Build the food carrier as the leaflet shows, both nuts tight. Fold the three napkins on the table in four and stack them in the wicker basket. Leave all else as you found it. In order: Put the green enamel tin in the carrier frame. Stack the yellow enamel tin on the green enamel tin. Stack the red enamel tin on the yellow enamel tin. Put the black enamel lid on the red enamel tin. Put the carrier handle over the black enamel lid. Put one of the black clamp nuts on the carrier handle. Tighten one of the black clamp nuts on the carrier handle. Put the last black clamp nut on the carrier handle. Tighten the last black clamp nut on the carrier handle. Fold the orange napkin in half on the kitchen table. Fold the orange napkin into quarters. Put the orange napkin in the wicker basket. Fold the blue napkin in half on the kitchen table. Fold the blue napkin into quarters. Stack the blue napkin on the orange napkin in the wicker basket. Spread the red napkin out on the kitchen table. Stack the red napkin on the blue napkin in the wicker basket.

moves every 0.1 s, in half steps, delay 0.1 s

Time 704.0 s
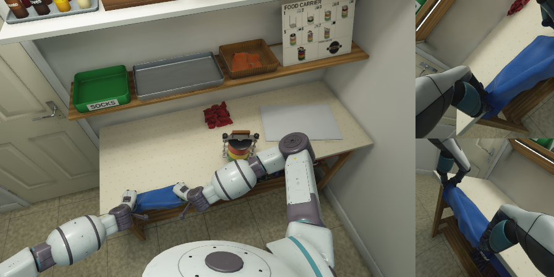C555 R460800366495600506435493575000t519547655i527559653m506560654e582704376 L396800357481598504514507401000t522454654i532437655m506441653e339694255

hold
hold
hold
hold
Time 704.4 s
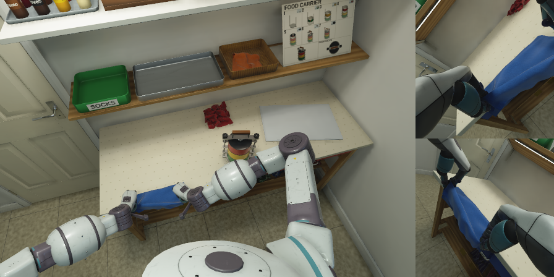C555 R460800366495600506435493575000t519547655i527559653m506560654e582704376 L396800357481598504514507401000t522454654i532437655m506441653e339694255

hold
hold
hold
hold
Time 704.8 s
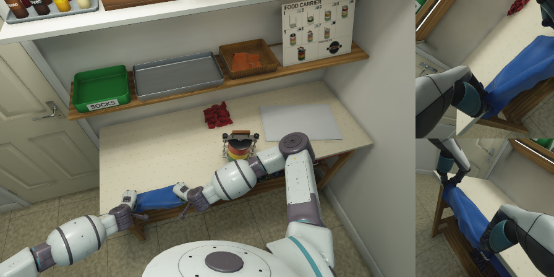C555 R460800366495600506435493575000t519547655i527559653m506560654e582704376 L396800357481598504514507401000t522454654i532437655m506441653e339694255

hold
hold
hold
hold
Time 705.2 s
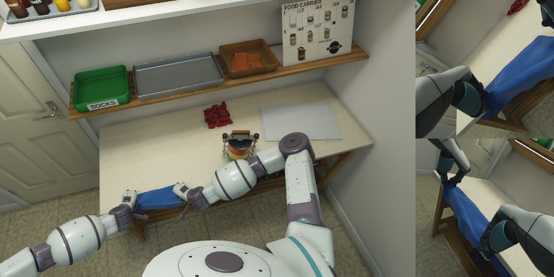C555 R460800366495600506435493575000t519547655i527559653m506560654e582704376 L396800357481598504514507401000t522454654i532437655m506441653e339694255

hold
hold
hold
hold
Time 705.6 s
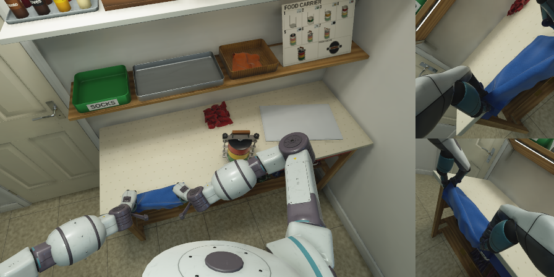C555 R460800366495600506435493575000t519547655i527559653m506560654e582704376 L396800357481598504514507401000t522454654i532437655m506441653e339694255

hold
hold
hold
hold
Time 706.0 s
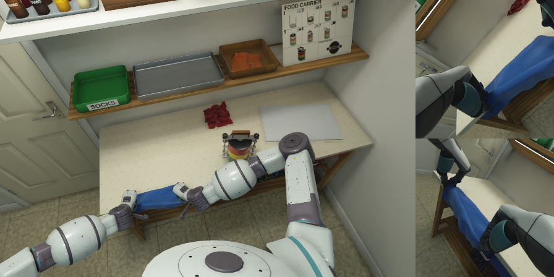C555 R460800366495600506435493575000t519547655i527559653m506560654e582704376 L396800357481598504514507401000t522454654i532437655m506441653e339694255

hold
hold
hold
hold
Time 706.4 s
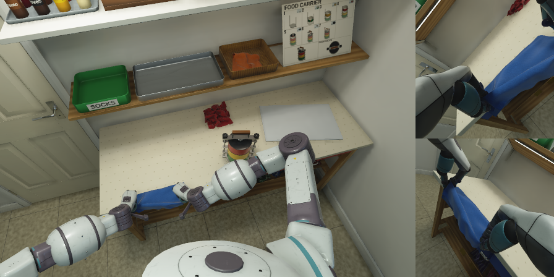C555 R460800366495600506435493575000t519547655i527559653m506560654e582704376 L396800357481598504514507401000t522454654i532437655m506441653e339694255

hold
hold
hold
hold
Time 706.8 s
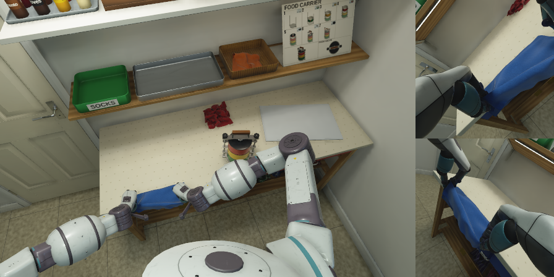C555 R460800366495600506435493575000t519547655i527559653m506560654e582704376 L396800357481598504514507401000t522454654i532437655m506441653e339694255

hold
hold
hold
hold
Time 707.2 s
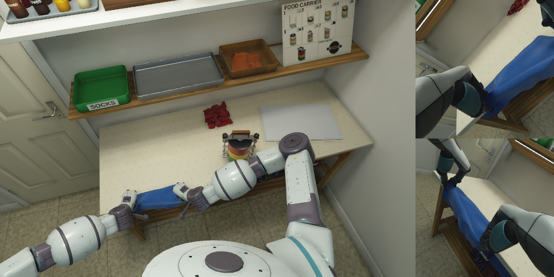C555 R460800366495600506435493575000t519547655i527559653m506560654e582704376 L396800357481598504514507401000t522454654i532437655m506441653e339694255

hold
hold
hold
hold
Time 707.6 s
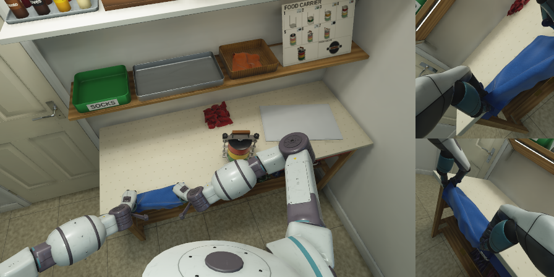C555 R460800366495600506435493575000t519547655i527559653m506560654e582704376 L396800357481598504514507401000t522454654i532437655m506441653e339694255

hold
hold
hold
hold
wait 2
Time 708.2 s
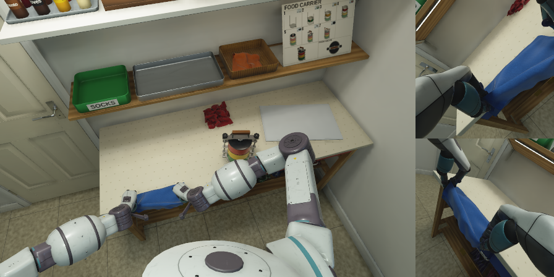C555 R460800366495600506435493575000t519547655i527559653m506560654e582704376 L396800357481598504514507401000t522454654i532437655m506441653e339694255

hold
hold
hold
hold
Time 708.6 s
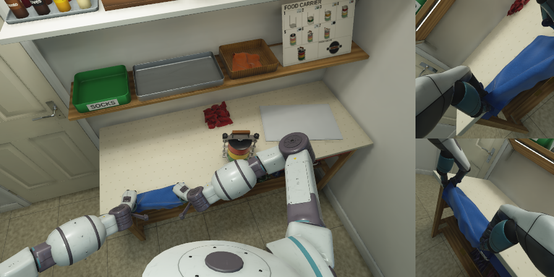C555 R460800366495600506435493575000t519546655i527559653m506560654e582704376 L396800357481598504514507401000t522454654i532437655m506441653e339694255

hold
hold
hold
hold
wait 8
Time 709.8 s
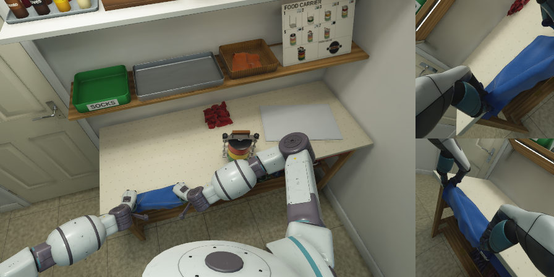C555 R460800366495600506435493575000t519547655i527559653m506560654e582704376 L396800357481598504514507401000t522455654i532437655m506441653e339694255

hold
hold
hold
hold
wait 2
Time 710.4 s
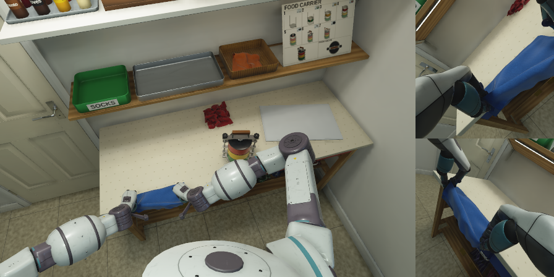C555 R460800366495600506435493575000t519547655i527559653m506560654e582704376 L396800357481598504514507401000t522454654i532437655m506441653e339694255

hold
hold
hold
hold
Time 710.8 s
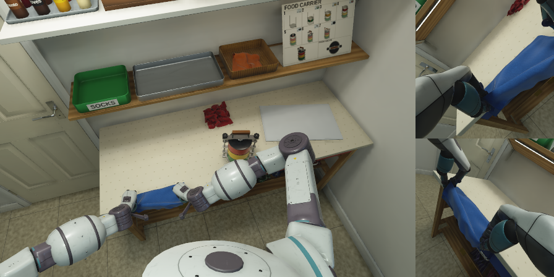C555 R460800366495600506435493575000t519547655i527559653m506560654e582704376 L396800357481598504514507401000t522454654i532437655m506441653e339694255

hold
hold
hold
hold
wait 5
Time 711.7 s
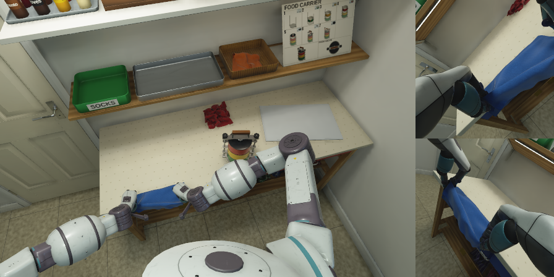C555 R460800366495600506435493575000t519547655i527559653m506560654e582704376 L396800357481598504514507401000t522454654i532437655m506441653e339694255

hold
hold
hold
hold
hold
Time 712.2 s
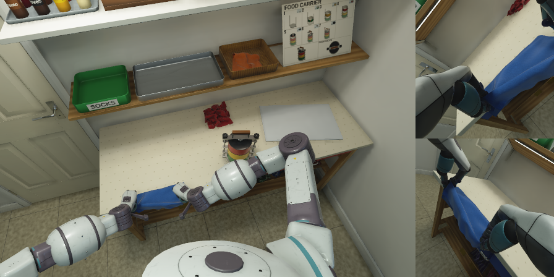C555 R460800366495600506435493575000t519547655i527559653m506560654e582704376 L396800357481598504514507401000t522455654i532437655m506441653e339694255

hold
hold
hold
hold
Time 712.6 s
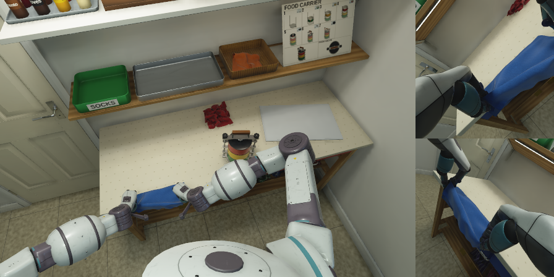C555 R460800366495600506435493575000t519547655i527559653m506560654e582704376 L396800357481598504514507401000t522454654i532437655m506441653e339694255

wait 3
R499492509e495486504 L498496507
R496482518 L498488513501500502500
R493470528 L497480522501500504500
R493464532 L497476527500500506500
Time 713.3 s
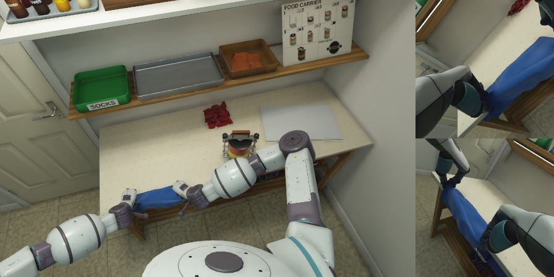C555 R459797369495600506435492575000t519547655i527559653m506560654e582701376 L395799359481598505513507401000t522455654i532437655m506441653e339694255

R491458535 L495470527500500506500
R491456533501500502500e500462506 L497468527500500506500e503486520
R492454531503500501500 L497470522502498506500e503486520
R492452531 L499468522502498506500
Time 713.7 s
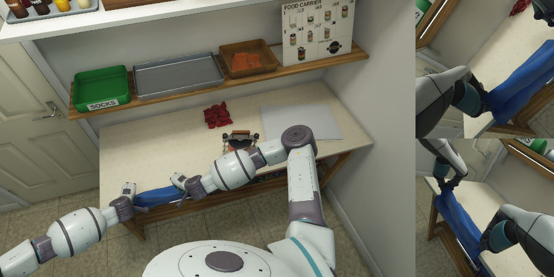C555 R458790375495600506435492575000t519547655i527559653m506560654e583695377 L395793364477597505513508401000t522454654i532437655m506441653e339692259

R493452528 L500468517500500506500
R493452528501500502500 L500464517500500506500
R495450527e504462501 L501464515500500506500
R495450523e501460502 L501464515500500506500
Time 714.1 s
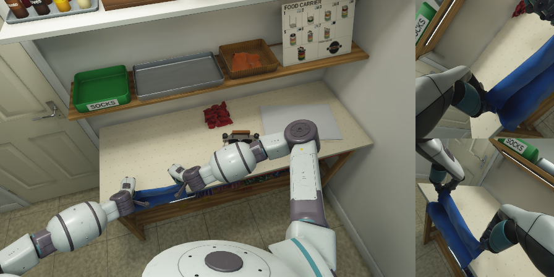C555 R456779382494600507435491575000t519547655i527559653m506560654e584687378 L394785369472596505513509401000t522454654i532437655m506441653e340689262

R493446522503500501500e501460502 L502462512502500506500
R494452519 L503464508500498506500
R495446517 L503458508
R497446514 L502458506499500504500
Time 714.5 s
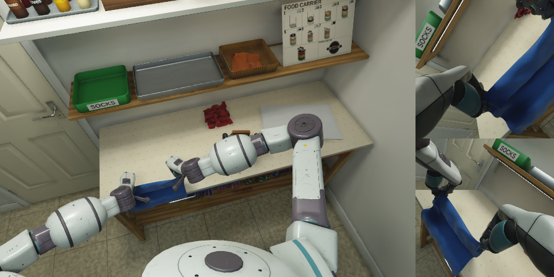C555 R455769386493599508435489575000t518546655i527559653m506560654e584680378 L394778371469595506513511401000t522454654i532437655m506441653e340687263

R498446511e504460499 L501460504499500504500e499480504
R500446511e504458499 L501460502499500504500e501478502
R499454509e503466497 L501464502
R499470504e503478497 L501476502499498503500
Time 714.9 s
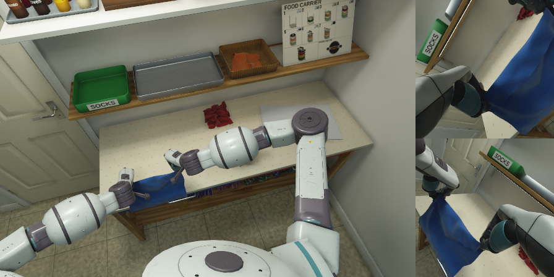C555 R454756389493599508435489575000t518546655i527559653m506560654e585672378 L395768371466594506513511401000t522454654i532437655m506441653e340683264

R501486502 L501488502
R501494502
R500500500
hold
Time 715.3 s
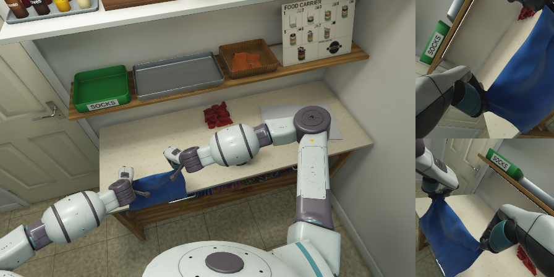C555 R454753389493599508435490575000t518546655i527559653m506560654e586669377 L395766372465594505514510401000t522454654i532437655m506441653e340681264

hold
hold
hold
hold
hold
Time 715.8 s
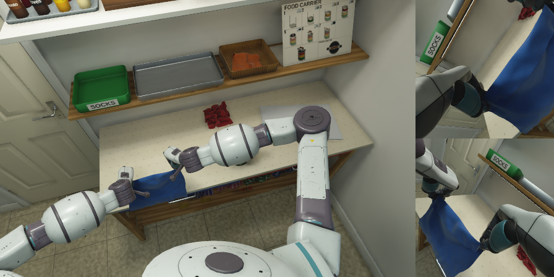C555 R454753389493599508435489575000t518546655i527559653m506560654e586669378 L395766372465594505514510402000t522454654i532437655m506441653e340681264

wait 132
R498504507 L498500505
R496508518501500502500 L496502512503500501500
R491514529503500503500 L495504521504500501500
R489520536 L492508526504500501500
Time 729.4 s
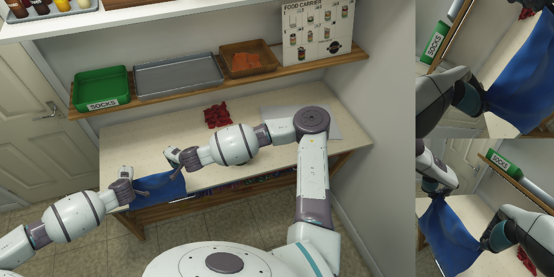C555 R454754391493599508435489575000t518547655i527559653m506560654e586669378 L394766373465593506514511402000t522454654i532437655m506441653e340681265

R489524536503500503500 L491510529504500501500
R490524538506500504500e495520504 L489512527506500500500
R491526533506500506500e494522502 L491514527506502500500
R492528531506500506500 L492518524506502500500
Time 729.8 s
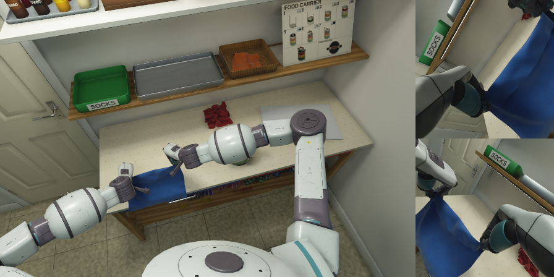C555 R451758399491599511435486575000t518547655i527559653m506560654e584673378 L392768379464593509514515402000t522454654i532437655m506441653e341683267

R492526531506500506500 L492518526507500502500
R492532531506500506500 L494528524507500502500
R492534531506502506500 L492530524507500502500e505514515
R493534528506500506500 L491532522506500500500e505512513
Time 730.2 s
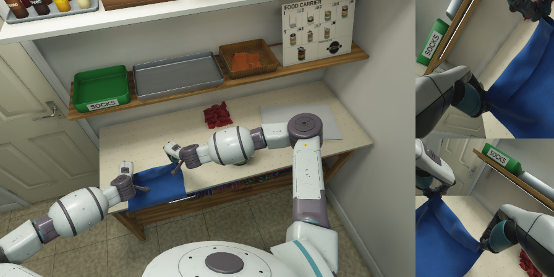C555 R450764404488598514436481574000t518547655i527559653m506560654e584680378 L391772384464592512513518403000t522454654i532437655m506441653e342686270

R495538521508500505500 L492536518506500500500e506518511
R497538514508500505500 L495540515507500502500e505522509
R497540503503500503500 L495542510504500501500e506520511
R501540497497500499500 L496544508500500500500
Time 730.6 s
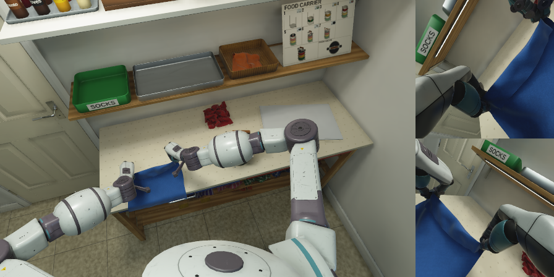C555 R448772410484597520437474573000t518547655i527559653m506560654e583687378 L389780389463591517513523404000t522454654i532437655m506441653e343690273

R502538493494500496500e486508503 L496542506496500499500
R502536489494500494500 L496540501495500498500
R505532479494500494500 L497530492494502496500
R508526469494500496500 L503518484496502495500
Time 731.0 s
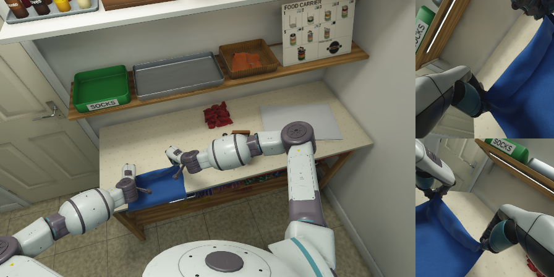C555 R448780409486598517436478574000t518547655i527559653m506560654e581690378 L388789390464592515514521403000t522454654i532437655m506441653e345693276

R510520462495500498500 L505510477496500495500
R512518457497500497500e502506499 L505510473496500495500
R510514458497500497500 L504508471496502495500
R509512461496500495500 L506506470495502493500e494492483
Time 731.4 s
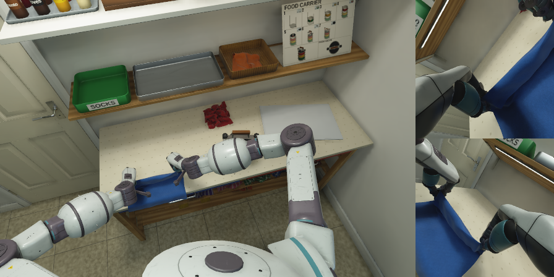C555 R450785401488598513435482574000t518547655i527559653m506560654e581693378 L389792385467594512514517402000t522454654i532437655m506441653e344694273

R509512461 L505506473495500493500
R511512460497500497500 L505506473496500495500
R512516457495500498500 L507510472496500495500
R511512460497500497500e502506499 L506506475496500495500
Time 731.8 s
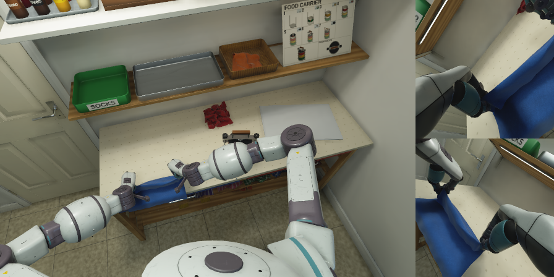C555 R452787394491599512435485575000t518547655i527559653m506560654e582694377 L390794380471595510514515402000t522454654i532437655m506441653e342693269

R510510458497500497500e500502500 L504506475496500495500
R510512458497500497500e500506500 L506506475496502495500
R510512458497500497500e501510497 L506506475495502493500
R509510461497500497500e499508498 L506506476497500492500
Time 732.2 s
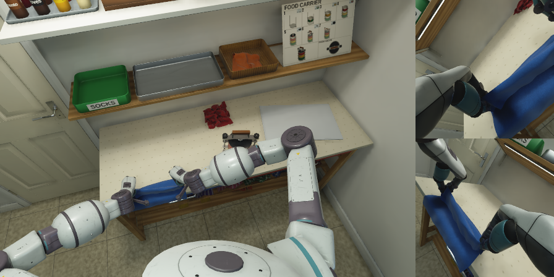C555 R455791384493599509435488575000t518547655i527559653m506560654e583696377 L392796374475596508513511402000t522454654i532437655m506441653e341693265

R507506468497500497500e499504498 L503504480
R506508475e500506500 L503504484497500497500
R503504486e500502500
hold
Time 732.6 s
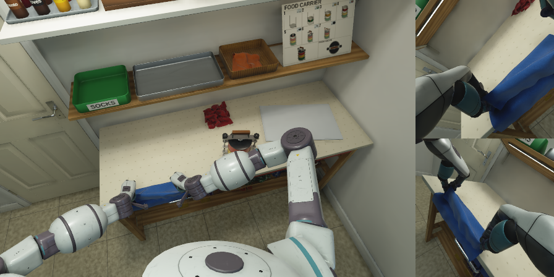C555 R457792377494600507435491575000t518547655i527559653m506560654e583698377 L393796369478597506514509401000t522455654i532437655m506441653e340693262

hold
hold
hold
hold
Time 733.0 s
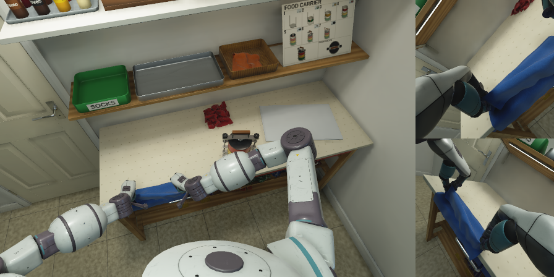C555 R457793376494600507435491575000t518547655i527559653m506560654e583698377 L393797369478598505513508401000t522454654i532437655m506441653e340693262

hold
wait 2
R501502497 L501502496
R502506493 L501504491
R503510490497500499500 L503506484499500498500
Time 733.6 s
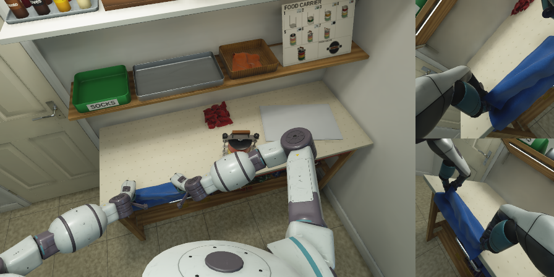C555 R457793376494600507435491575000t518547655i527559653m506560654e583698377 L393797369479598505514508401000t522454654i532437655m506441653e340693262

R502514489 L504508482
R502516493 L502510482499500496500
R501520496499502498500 L502512482
R500520500 L503512484499500496500
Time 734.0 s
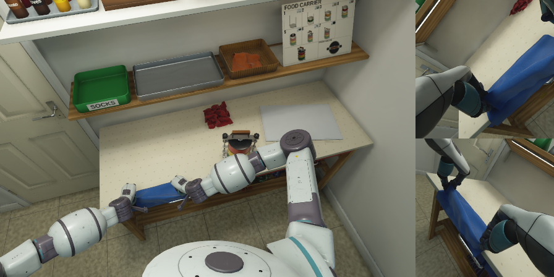C555 R458796374495600506435492575000t518547655i527559653m506561654e583700376 L394798365480598505514508401000t522454654i532437655m506441653e340693260

R500522500 L503516484501500496500
R499520503e496508499 L500516489500500494500
R498520507e494506500 L498516494500502494500
R498516511 L497514499501502496500
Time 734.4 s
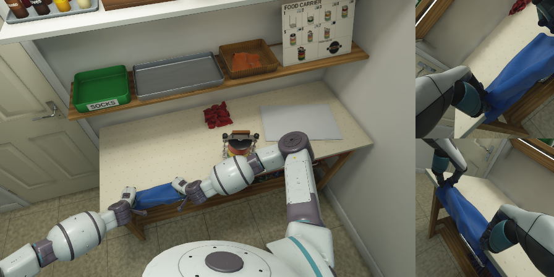C555 R458800374496600505435493576000t518547655i527559653m506561654e581703376 L394802362484599505514507401000t522455654i532437655m506441653e339695257

R498518511 L498514501501500496500
R496512512 L499508503501500496500
R497508510 L497504503
hold
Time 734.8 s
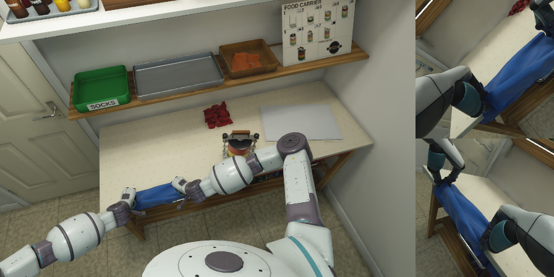C555 R457803377496600506435493576000t518547655i527559653m506561654e580704376 L394804362487599505513507401000t522455654i532437655m506441653e339695256

hold
R500500500
hold
hold
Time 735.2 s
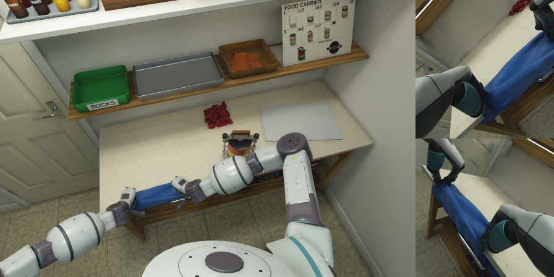C555 R457804377496600506435493576000t518547655i527559653m506561654e580704376 L394804363487599505513507401000t522455654i532437655m506441653e339695256

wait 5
R499500504 L499502503
R498500507 L498502505501500497500
R496502512 L497502510e500494506
R495502517 L497502510501500496500
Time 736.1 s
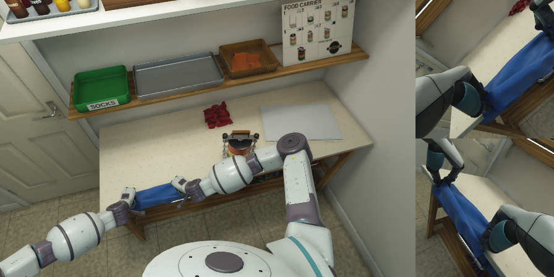C555 R457804378496600506435493576000t518547655i527559653m506561654e580704376 L394804363487599505513507401000t522455654i532437655m506441653e339695256

R496502518 L496502512
R497502516 L496504512
R498502511 L497502510501500497500
R497500510e497492503 L498502507
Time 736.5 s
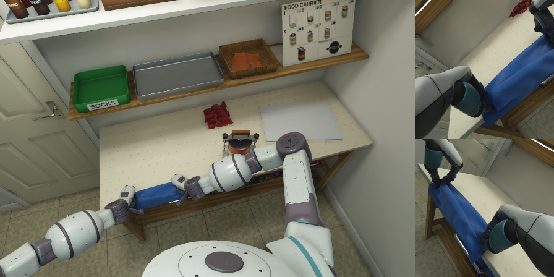C555 R456804381496600506435493576000t518547655i527559653m506561654e580704376 L393805365489599506513507401000t522455654i532437655m506441653e339695258

L499502503499500498500
hold
hold
hold
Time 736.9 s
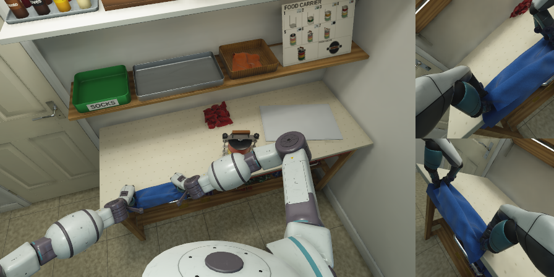C555 R455804382496600506435493576000t518547655i527559653m506561654e579703376 L393805366491599506513507401000t522455654i532437655m506441653e339695258

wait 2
Rt506533488i502486494 Li497519492
Rt505521492i502494497m500501498 Lt501483493i498509496m500497499
Rt504499497i503513501m500512500 Lt500503498i499488501m499484501
Rt503482499i502526501m500525501 Lt500516499i500477500m500478501
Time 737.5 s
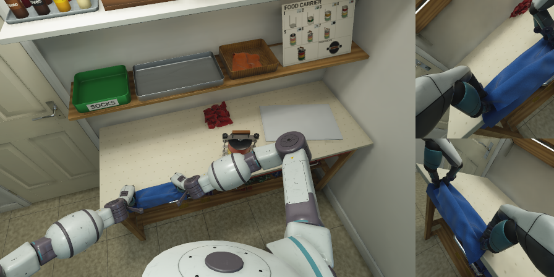C555 R455804382496600506435493576000t519548654i528561654m506563654e579703376 L393805366491599505513507401000t521455654i530437655m506439653e339695258

Rt503479499i501524500m500523501 Lt500520500i499475500m500473501
Rt501479501i500518500m500518501 Lt500517501i500483500m500483501
Rt500491500i500509500m500507500 Li500492499
Rt500498500i500503500 Lt500501500
